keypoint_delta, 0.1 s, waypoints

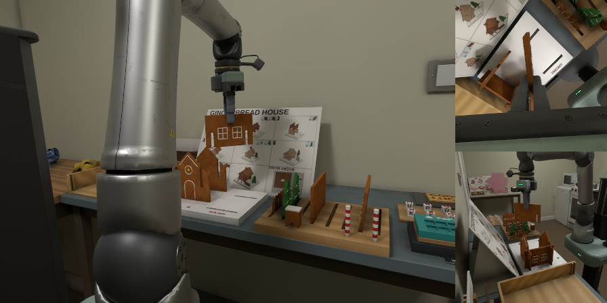R 4 52 796, 0 100 0, 32 0 -95, 6. Base. Camera 299, -1 18 98, 100 4 0

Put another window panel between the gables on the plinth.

R471506517496501492504501507
